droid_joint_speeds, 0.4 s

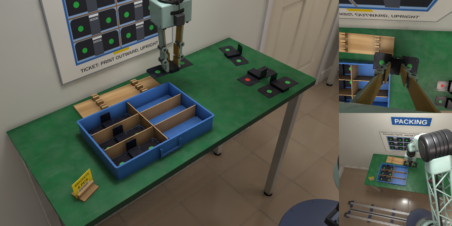R joints -23 43 107 -1 30 30, 722 291 127, 0 -1 -100, -11 -99 1, 36. Torso joints 154. Camera -104 962 758, 60 -48 -63, -63 -78 -1

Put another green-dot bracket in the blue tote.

[-0.30, 0.02, 0.01, -0.02, -0.04, 0.18, 0.89, 0.000]
